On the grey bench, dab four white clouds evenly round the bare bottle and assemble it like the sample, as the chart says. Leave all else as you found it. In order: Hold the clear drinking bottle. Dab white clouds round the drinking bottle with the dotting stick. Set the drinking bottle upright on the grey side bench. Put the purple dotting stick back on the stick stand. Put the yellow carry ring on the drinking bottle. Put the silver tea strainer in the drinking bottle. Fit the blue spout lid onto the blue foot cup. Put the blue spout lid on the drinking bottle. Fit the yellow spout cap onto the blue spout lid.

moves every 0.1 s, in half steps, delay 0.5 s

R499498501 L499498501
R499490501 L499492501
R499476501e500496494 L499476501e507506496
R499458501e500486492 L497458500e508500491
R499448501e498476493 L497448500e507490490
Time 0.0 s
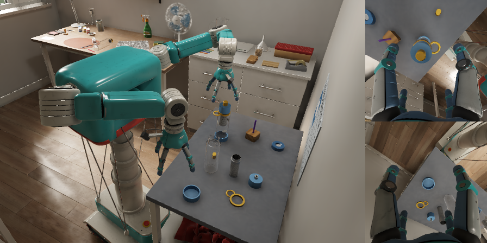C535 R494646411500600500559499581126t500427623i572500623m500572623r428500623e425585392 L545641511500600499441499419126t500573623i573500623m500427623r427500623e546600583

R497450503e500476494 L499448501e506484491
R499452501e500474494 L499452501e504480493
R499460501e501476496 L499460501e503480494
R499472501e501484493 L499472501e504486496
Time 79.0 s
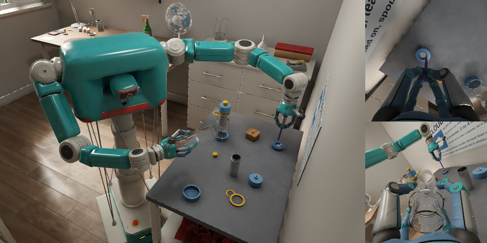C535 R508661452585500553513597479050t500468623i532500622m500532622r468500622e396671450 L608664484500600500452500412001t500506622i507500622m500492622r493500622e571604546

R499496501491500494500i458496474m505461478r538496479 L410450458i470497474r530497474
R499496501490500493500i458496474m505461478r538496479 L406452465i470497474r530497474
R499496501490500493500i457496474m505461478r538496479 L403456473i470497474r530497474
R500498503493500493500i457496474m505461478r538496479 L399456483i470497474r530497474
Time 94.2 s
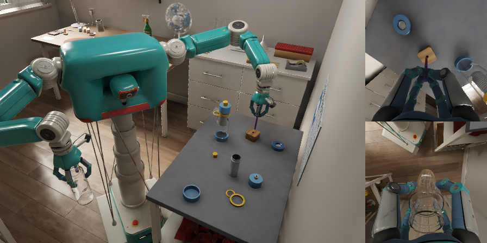C535 R409662403504600501518500402050t500468622i532500622m500532622r468500622e336620416 L588665504503600502452503412001t500506621i507500622m500492622r493500622e566592570

Ri458496474m505461478r538496478 Li470497474r530497474
Ri458496474m505461478r538496478 Li470497474r530497474
Ri458496474m505461478r538496478 L496502504i470497474r530497474
Ri458496474m505461478r538496478 L494508506i470497474r530497474
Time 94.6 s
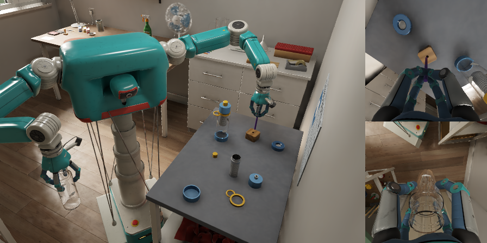C535 R404661400500600500518500402050t500468622i532500622m500532622r468500622e334619416 L588665504502600502452503412001t500506621i507500622m500492622r493500622e566592570

Ri458496474m505461478r538496478 L494512506i470497474r530497474
Ri458496474m505461478r538496478 L497510503i470497474r530497474
Ri458496474m505461478r538496478 L499508501i470497474r530497474
Ri458496474m505461478r538496478 L499504501i470497474r530497474
Ri458496474m505461478r538496478 Li470497474r530497474
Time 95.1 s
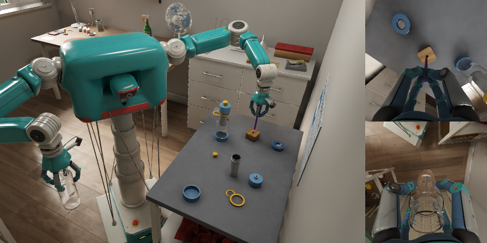C535 R404661400500600500518500402050t500468622i532500622m500532622r468500622e334619416 L588666505502600503452503412001t500506621i507500622m500492622r493500622e566592570

Ri458496474m505461478r538496478 Li470497474r530497474
Ri458496474m505461478r538496478 Li470497474r530497474
Ri458496474m505461478r538496478 Li470497474r530497474
Ri458496474m505461478r538496478 Li470497474r530497474
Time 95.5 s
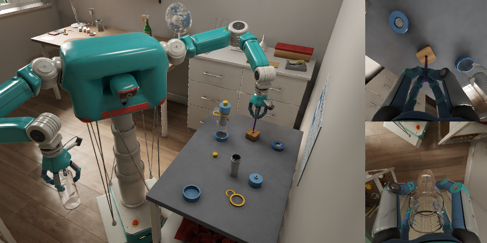C535 R404661400500600500518500402050t500468622i532500622m500532622r468500622e334619416 L587668505502600503452503412001t500506621i507500622m500492622r493500622e566593570

Ri458496474m505461478r538496478 Li470497474r530497474
Ri458496474m505461478r538496478 Li470497474r530497474
Ri458496474m505461478r538496478 Li470497474r530497474
Ri458496474m505461478r538496478 Li470497474r530497474
Ri458496474m505461478r538496478 L501502501i470497474r530497474
Ri458496474m505461478r538496478 L501506501i470497474r530497474
Ri458496474m505461478r538496478 L501506501i470497474r530497474
Ri458496474m505461478r538496478 L500504503i470497474r530497474
Ri458496474m505461478r538496478 L499504501i470497474r530497474
Ri458496474m505461478r538496478 L499504501i470497474r530497474
Ri458496474m505461478r538496478 L499504501i470497474r530497474
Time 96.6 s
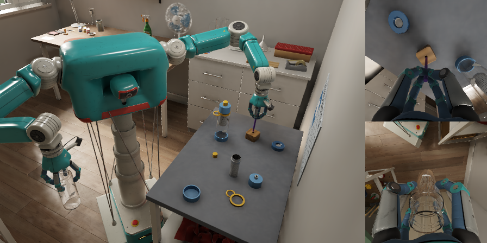C535 R404661400500600500518500402050t500468622i532500622m500532622r468500622e334619416 L587669505502600503452503412001t500506621i507500622m500492622r493500622e566593570

Ri458496474m505461478r538496478 L500504503i470497474r530497474
Ri458496474m505461478r538496478 Li470497474r530497474
Ri458496474m505461478r538496478 Li470497474r530497474
Ri458496474m505461478r538496478 L500498500i470497474r530497474
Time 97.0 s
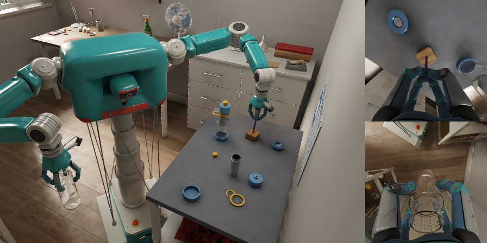C535 R404661401500600500518500402050t500468622i532500622m500532622r468500622e334619416 L587670505502600502452503412001t500506621i507500622m500492622r493500622e567594570

Ri458496474m505461478r538496478 Li470497474r530497474
Ri458496474m505461478r538496478 Li470497474r530497474
Ri458496474m505461478r538496478 L499506501i470497474r530497474
Ri458496474m505461478r538496478 L499514501i470497474r530497474
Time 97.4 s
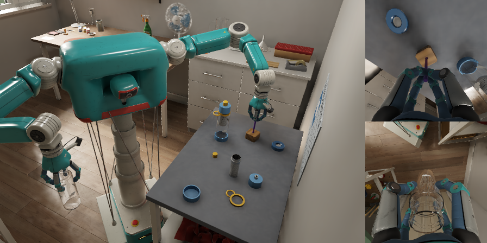C535 R404661400500600500518500402050t500468622i532500622m500532622r468500622e334619416 L588671505502600503452503412001t500506621i507500622m500492622r493500622e567594570

Ri458496474m505461478r538496478 L499520501i470497474r530497474
Ri458496474m505461478r538496478 L499520501i470497474r530497474
Ri458496474m505461478r538496478 L500516503i470497474r530497474
Ri458496474m505461478r538496478 L501508501i470497474r530497474
Ri458496474m505461478r538496478 L500502500i470497474r530497474
Ri458496474m505461478r538496478 Li470497474r530497474
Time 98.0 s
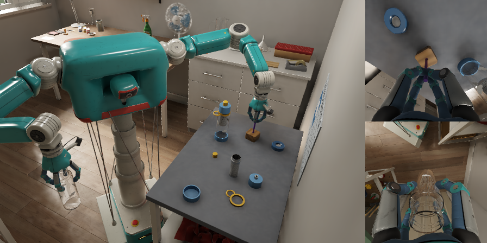C535 R404661400500600500518500402050t500468622i532500622m500532622r468500622e334619416 L587675505502600502452503412001t500506621i507500622m500492622r493500622e567595569

Ri458496474m505461478r538496478 Li470497474r530497474
Ri458496474m505461478r538496478 Li470497474r530497474
Ri458496474m505461478r538496478 Lt500487491i477498483m500523483r523498483
R500492508i458496474m505461478r538496478 Lt500496498i493499496m500507496r507499496
